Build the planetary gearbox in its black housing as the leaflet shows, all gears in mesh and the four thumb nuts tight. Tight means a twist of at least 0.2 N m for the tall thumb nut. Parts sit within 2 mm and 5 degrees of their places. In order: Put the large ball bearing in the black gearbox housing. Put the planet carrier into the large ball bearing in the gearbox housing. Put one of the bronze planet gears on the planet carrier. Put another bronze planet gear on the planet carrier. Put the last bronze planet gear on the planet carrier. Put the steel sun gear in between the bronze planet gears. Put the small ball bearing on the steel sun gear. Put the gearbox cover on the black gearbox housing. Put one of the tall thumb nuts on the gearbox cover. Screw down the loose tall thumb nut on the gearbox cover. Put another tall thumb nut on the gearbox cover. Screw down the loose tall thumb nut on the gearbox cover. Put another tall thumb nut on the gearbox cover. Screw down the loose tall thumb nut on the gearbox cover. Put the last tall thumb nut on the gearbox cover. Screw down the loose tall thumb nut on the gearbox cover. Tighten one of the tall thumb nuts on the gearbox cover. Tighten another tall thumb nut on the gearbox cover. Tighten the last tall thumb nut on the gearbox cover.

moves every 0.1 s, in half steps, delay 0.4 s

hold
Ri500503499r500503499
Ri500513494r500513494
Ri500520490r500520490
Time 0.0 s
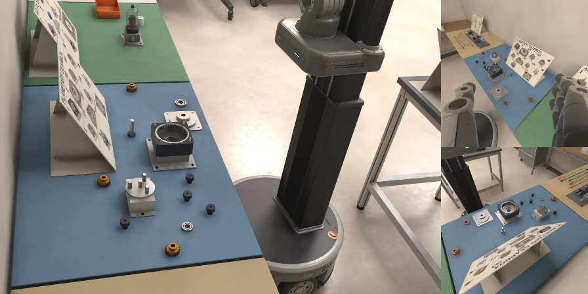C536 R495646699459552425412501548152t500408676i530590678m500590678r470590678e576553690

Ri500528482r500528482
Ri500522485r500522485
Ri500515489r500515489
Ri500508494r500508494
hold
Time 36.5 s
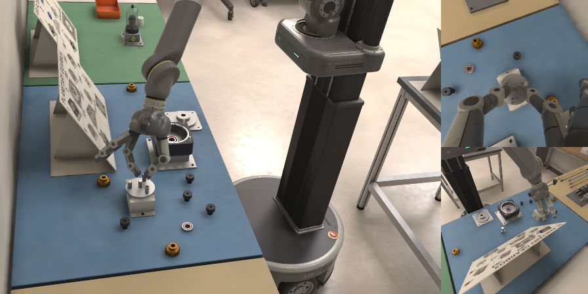C536 R469731528490588454402500522009t500481675i530623658m500513677r470624657e512606628

R499520496
hold
R500502500
Rt500500501
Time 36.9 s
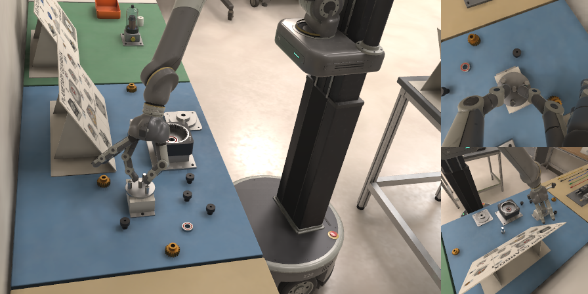C536 R469736529490588454403500522012t500481675i530625657m500516678r470625657e511610626

hold
hold
hold
R500502498t500505500m500496500
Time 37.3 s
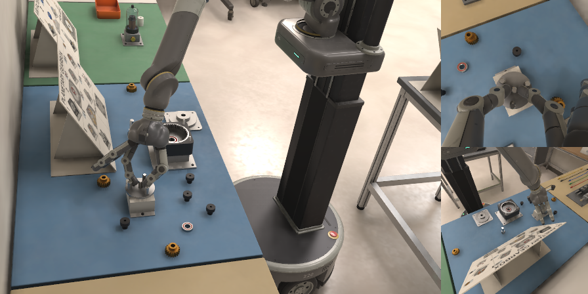C536 R469739528489588454403500523012t500481675i530625657m500516678r470625657e511612625

R499502496
R499504496t500501500m500495500
R499504496t500504498i500499501m500493497r500499501
Rt500513494i500493506m500479490r500494505
Rt500522489m500467481r500493506
R499502496t500524488i500493506m500464479r500493506
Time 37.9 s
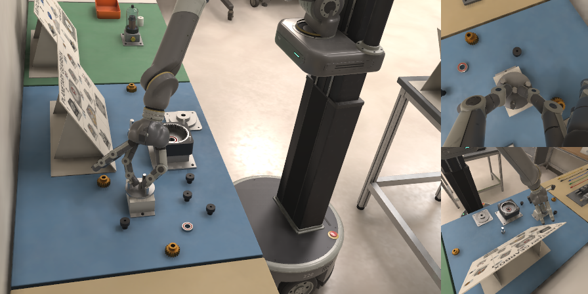C536 R469739528490588454403500523008t500484676i530625657m500515678r470625657e511612625

Rt500524488i500492506r500492506
Ri500492506r500492506
Ri500492506r500492506
Rt500523489i500492505r500492505
Ri500492505r500492505
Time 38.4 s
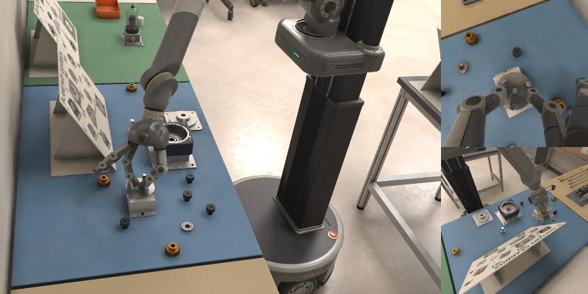C536 R469739527490588454403501523005t500485675i530618663m500513677r470618663e511613625

R498496498i500493504r500493504
R498476498i500493504r500492504
R500452498
R500436498i500495503r500494503
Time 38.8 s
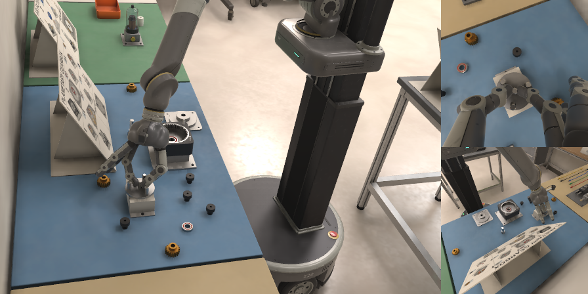C536 R469739527490588454403500523005t500485675i530610669m500513677r470610669e511613625

R503432505i500496502r500494502
R509442520
R516452539
R527464566e509450554
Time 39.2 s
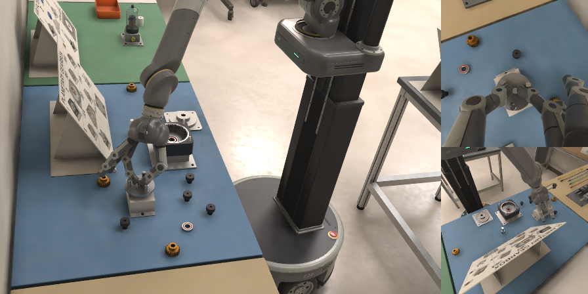C536 R469733527489588454403500523005t500485675i530601674m500513677r470600674e513607626

R536474587e510448569
R540480598i500499500e514448571
R542476599e518450572
R542474597
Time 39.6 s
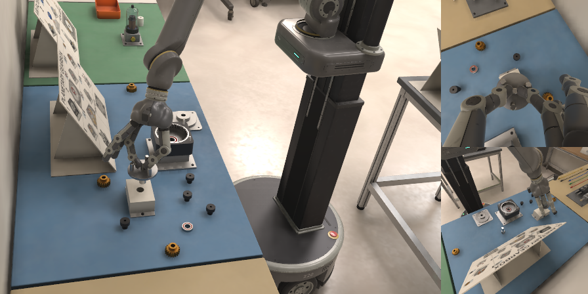C536 R471723531489588454403500523005t500485675i530597676m500513677r470594676e515599630

R538476598502498498500i500498500
R530478595
R523482591500498498500
R516488592
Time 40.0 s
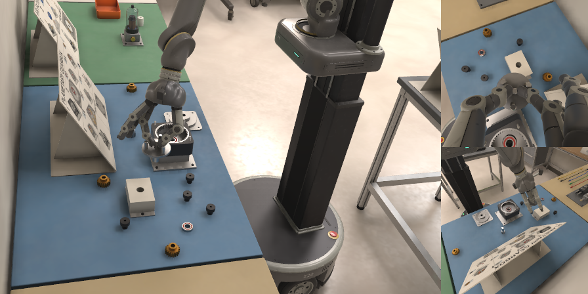C536 R479717551489588454403500523005t500485675i530596676m500513677r470594676e519586645

R513496591
R507518564
R503540531
R499546506
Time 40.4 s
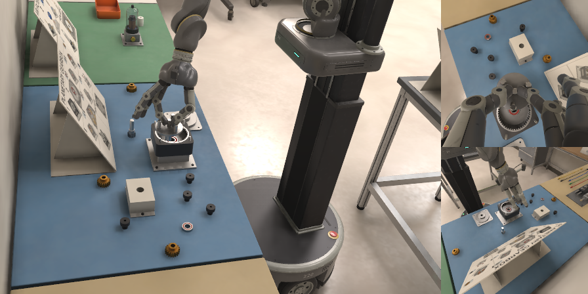C536 R486713572489588454402499522005t500485675i530594676m500513677r470594676e524578662

R500538500
R500520502
R502504502
hold
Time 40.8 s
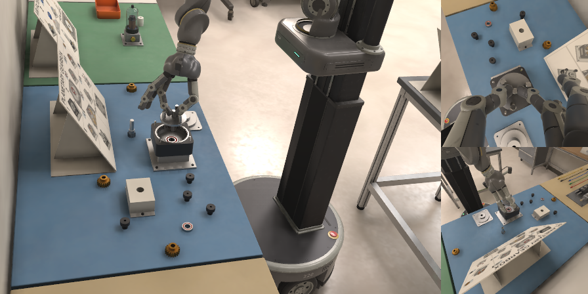C536 R487717586490588454402500522005t500485675i530594676m500513677r470594676e525579672

hold
hold
R500500502500500502500
R502504502
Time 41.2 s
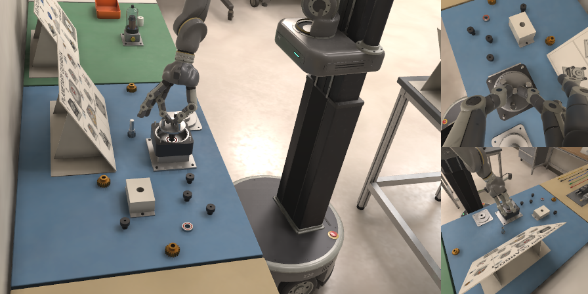C536 R487723586490588454402500522005t500485675i530594676m500513677r470594676e522583671

R504506501499500504500
R502508502
R502508502497500504500
R502508502497500504500
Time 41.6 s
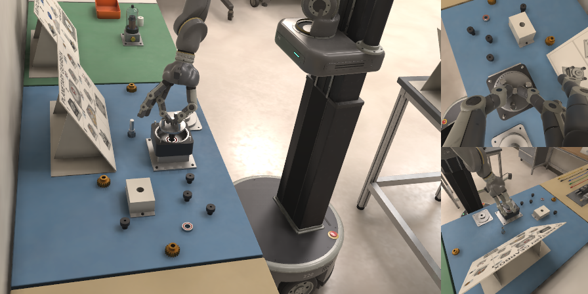C536 R487723586489588454402499522005t500485675i530594676m500513677r470594676e522582670

R504508503
R502508502
R500508500
R500508500
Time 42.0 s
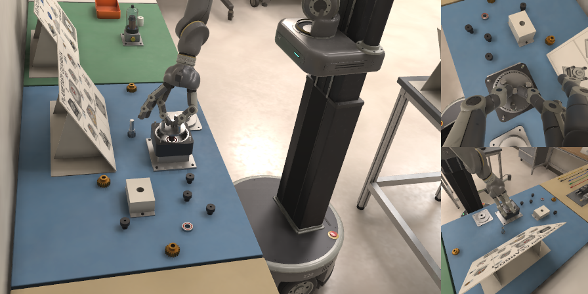C536 R487726586487587453402497522005t500485675i530594676m500513677r470594676e521583668

R502508500
R502508502
R500508502
R500508502
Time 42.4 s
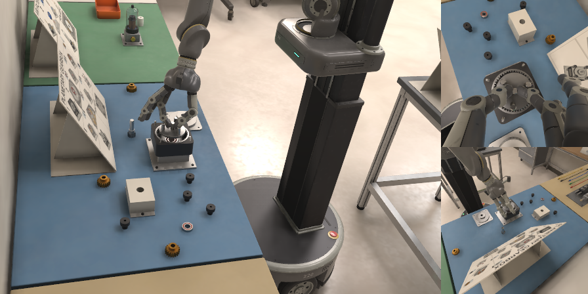C536 R487728587487587453402497522005t500485675i530594676m500513677r470594676e520584667

R500508500
R500508500
R500508500
R502508500
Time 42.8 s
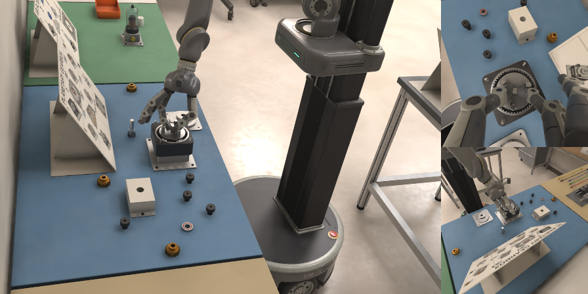C536 R488731587487587453402497522005t500485675i530594676m500513677r470594676e518586666

R502508500
R502508502m500464478
R500506502
R500502502
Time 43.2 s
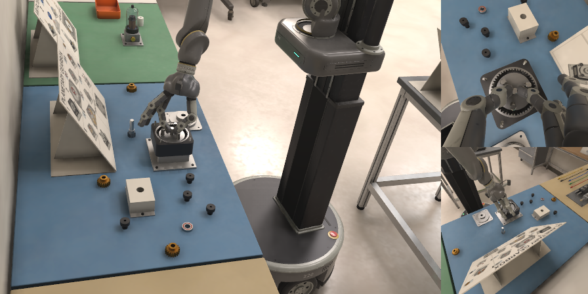C536 R487733587487587453402497522005t500485675i530594676m500513677r470594676e517587665

hold
hold
R500502500t500516493m500473486
Rt500505498m500492497
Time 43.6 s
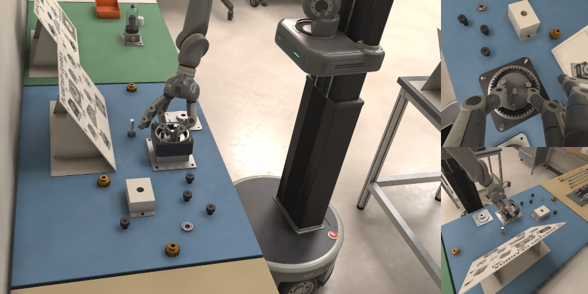C536 R488735587487587453402497522005t500485675i530594676m500513677r470594676e516589664

Rt500499500m500501500
R500498500t500498500m500501500
R500476500
R500454500
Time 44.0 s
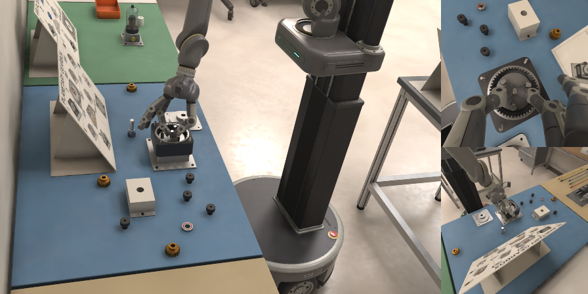C536 R488735587487587453402497522005t500485675i530594676m500514677r470594676e516589664

R502446500i500504498m500500499r500504498
R502456500t500499500i500513494m500501500r500513494
R500476500i500520489r500520489
Rt500498501i500517490r500517490
R500500500i500515490m500501501r500515490
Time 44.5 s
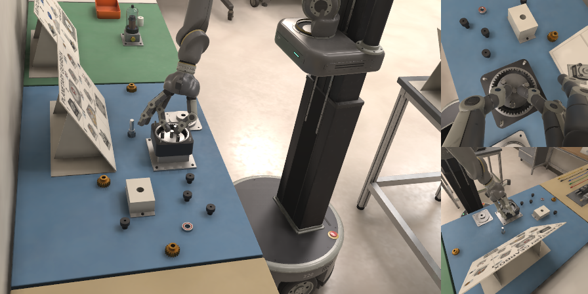C536 R487730587487587453402497522009t500483675i530594676m500515678r470594676e519586666

Ri500511492r500511492
Rt500499501i500508494m500501501r500508494
Rt500489504m500511503
Rt500469508i500503498m500534507r500503498
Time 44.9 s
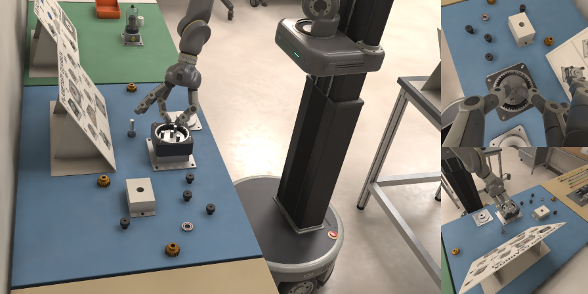C536 R488724587487587453402497522010t500482675i530613666m500516678r470613666e522582668

Rt500441504i500502498m500556504r500502498
Rt500439498i500502498m500557497
Rt500452493m500544493r500501499
Rr500504496
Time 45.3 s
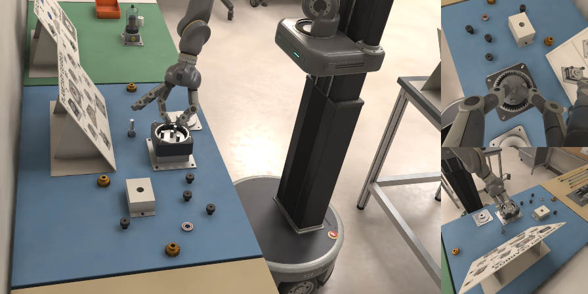C536 R488724587487587453402497522015t500480677i530622659m500519679r470622659e522582669

Rt500486495
hold
R501498496t500501499m500497500r500503497
R504486478503506505500t500510499m500489499
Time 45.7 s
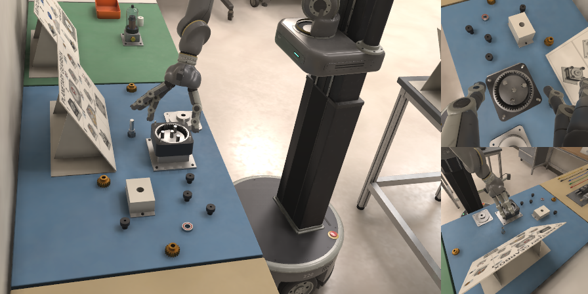C536 R488724587487587453402497522135t500421681i530624657m500579681r470621660e522582669

R505474460507510507500t500511499
R507480450507512509500t500510499m500490499
R506496452507512507500t500508500m500489500
R504504456507512507500t500508500m500488500
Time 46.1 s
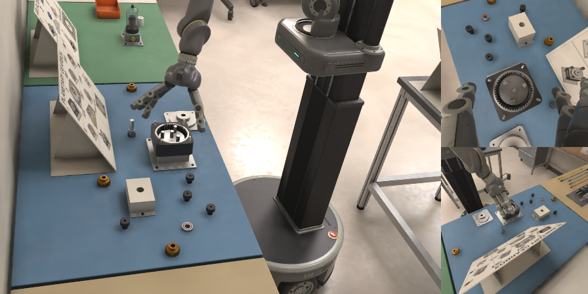C536 R488724586487587453402497522152t500409676i530624657m500589679r470622660e522582668

R504504454507512507500t500507500m500488500
R504504452507510507500t500507500m500488500e539494405
R504508444505512507500t500506499m500488500e539504405
R506514432505512505500t500507499m500488500e542512398
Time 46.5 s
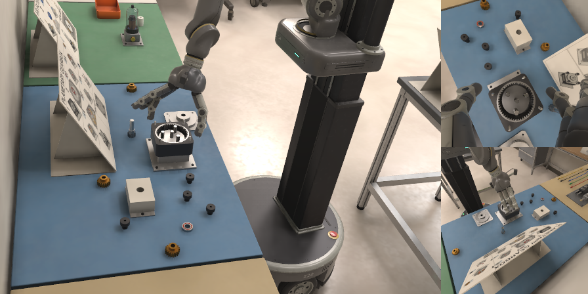C536 R489721577479588458405491529130t500422676i530625657m500575678r470621660e529573646

R507516422505512505500t500508499m500488500e546518396
R508518408502512502500t500509500m500488497
R506520394498512500500t500509500m500488492
R506522383496510497500t500510500m500488486
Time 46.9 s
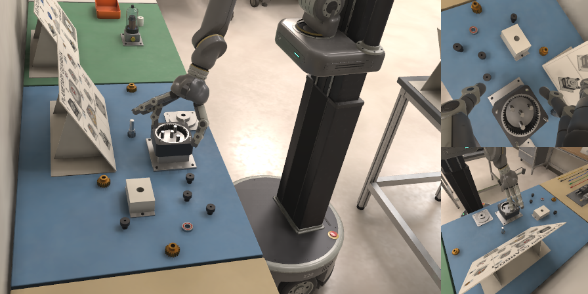C536 R490723565471589464409485538104t500430676i530625657m500558678r470621660e539573620

R507522379493506493500t500510500m500488485
R506522381491506492500t500510500m500489490
R504522383491506492500t500511496m500489495
R506522381491506492500t500512490
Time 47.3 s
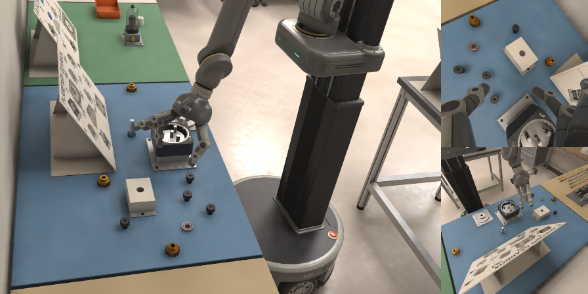C536 R491727543468589467413485546080t500439676i530625657m500543673r470621660e547581600

R506520381493508493500t500512485
R505520387495512495500t500512486m500497500
R508520394496512497500t500510490
R509522404498512500500t500508495m500499500
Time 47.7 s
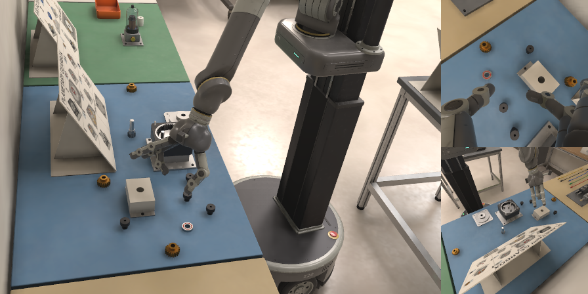C536 R492732517472589464414494551054t500452674i530625657m500529660r470621660e551594586

R505526416500514502500t500506499
R505534438500512502500t500505501
R505542462500506502500t500498503r500505496
R498532486t500503500
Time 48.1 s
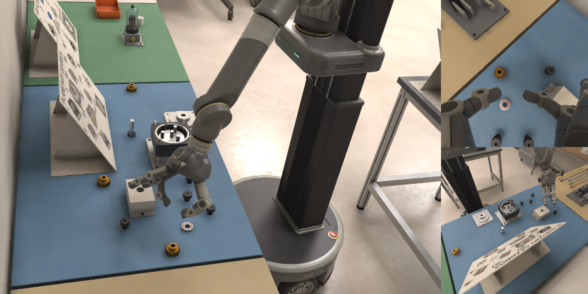C536 R494736495473589463418499557037t500465659i530625657m500525660r470621660e559607575

R496512497500502502500
Rt500503499r500501499
hold
hold
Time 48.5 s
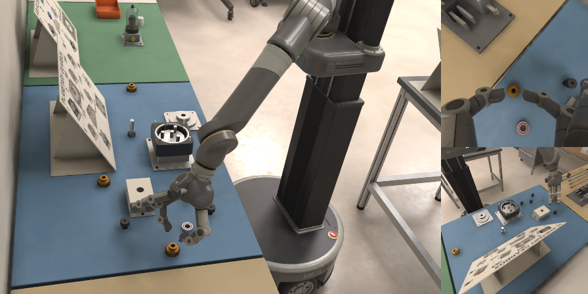C536 R495745480470589466423498564032t500470659i530625657m500525660r470623659e567626566

hold
R500500502
hold
R498500502
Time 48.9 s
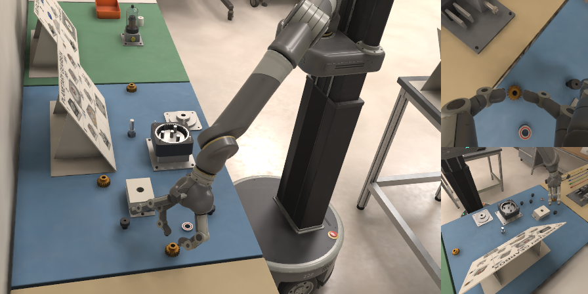C536 R495745480469589467423497564029t500472658i530625657m500525660r470625657e568627566

hold
hold
R499514504t500501500m500498500
R497526506t500504500m500496500
R497530504m500496500
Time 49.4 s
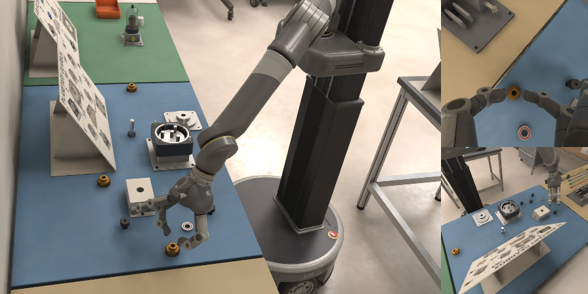C536 R495745480469589466423497564029t500472658i530625657m500525660r470625657e568627566

R498524500t500501499m500497499
R500514500t500505497i500495504m500490495r500496504
Rt500500499i500500501m500498499r500499500
Rt500504498i500496504m500492497r500497503
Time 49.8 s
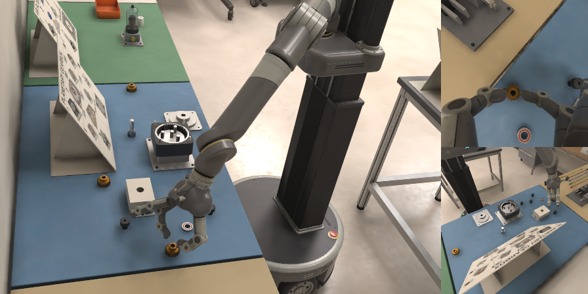C536 R494750481469589467423497564024t500475658i530625657m500522660r470625657e567630566

Rt500500502i500503498m500504503r500502498
Rt500500501
hold
Rr500503497
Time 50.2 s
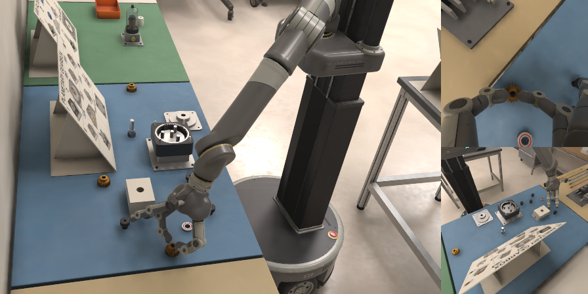C536 R494752481469589467423497564016t500477657i530623658m500517658r470622659e566631566

hold
hold
R502500498
hold
hold
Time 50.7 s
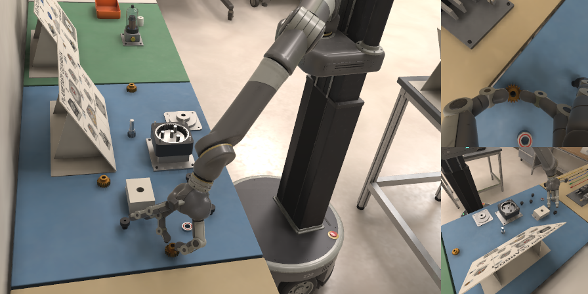C536 R494752481469589467423497564019t500477658i530625657m500520660r470622660e566631566

hold
R500500500t500505500m500495500r500503497
R502502498
Rt500505500m500495500
Rt500499500m500499499r500503497
Rt500502498i500499501m500494496r500502498
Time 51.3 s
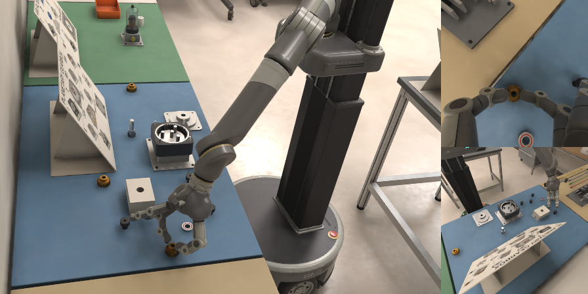C536 R494752481469589467423497564019t500477658i530625657m500520660r470622659e567631565

Rt500505496i500495504m500488493r500498501
R500498500t500508495i500491508m500485492r500495504
Rm500486493r500493505
Rt500509495i500492506r500495504
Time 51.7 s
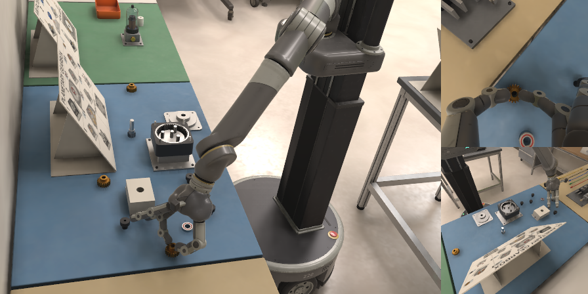C536 R495752480469589467423497564014t500480658i530625657m500517661r470621660e567632565

Ri500492506r500496502
Ri500492506m500486492r500499501
Ri500492505
R500494502i500495503r500495503
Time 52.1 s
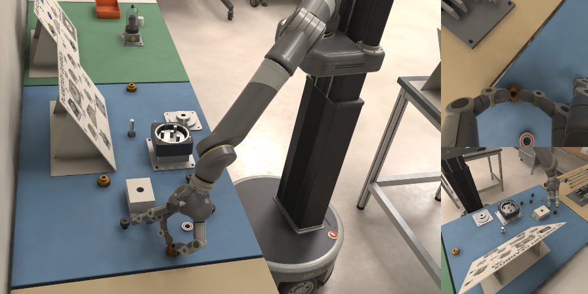C536 R495752480469589467423497564013t500480658i530617664m500516660r470611668e567632565

R499476504500498500500i500498501r500497502
R499456508i500497502
R498444522i500496502r500498501
R499440538m500486493r500499500
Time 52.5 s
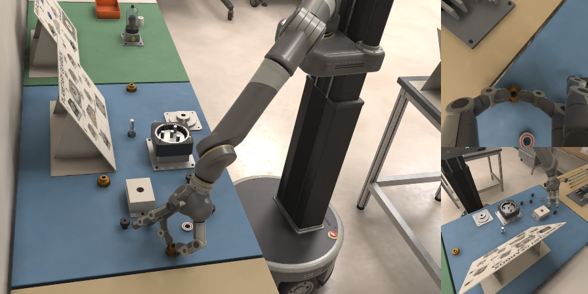C536 R495752480469589467423497564013t500480658i530607671m500516660r470609670e567632565

R497444554500498500500
R494452568t500510495i500497501r500498501
R492460582502498498500i500496502r500496502
R492466592
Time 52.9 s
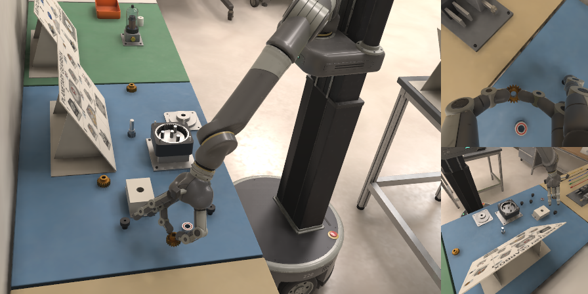C536 R494742484469589466423497563013t500480658i530603673m500516660r470605672e567623567

R489470598i500496502r500496502
R488474602500500498500
R488478603r500497501
R488480603
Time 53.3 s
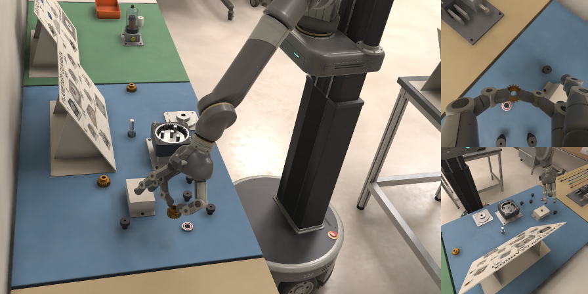C536 R493732500469589466422497562013t500480658i530599675m500516661r470602673e564604574

R490480604i500499500m500485492r500497501
R490480604r500497501
R491484600
R493486596
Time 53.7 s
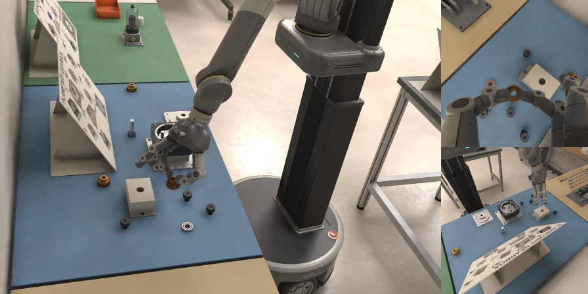C536 R491727522470589465422498562013t500480658i530596676m500516661r470598675e554589588

R496488593
R496490591
R496492595
R497494597
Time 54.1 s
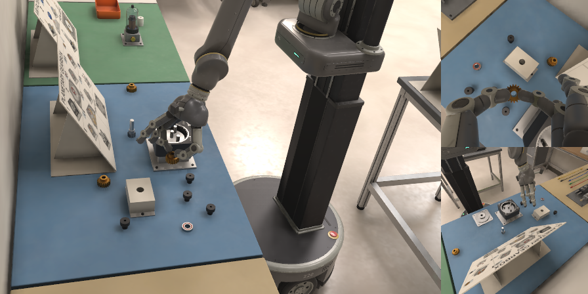C536 R489723544470589465422497562013t500480658i530595676m500516661r470595676e545578605

R498496595
R500498591500498500500
R501504589
R501512587
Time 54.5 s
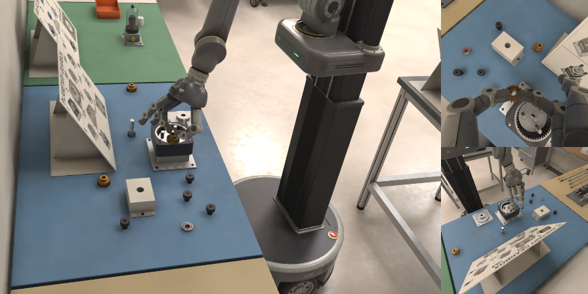C536 R488721565470589466422497562013t500480658i530595676m500516661r470595676e538573623

R501526567
R501534539e473522528
R502524514e483516505
Re496504499
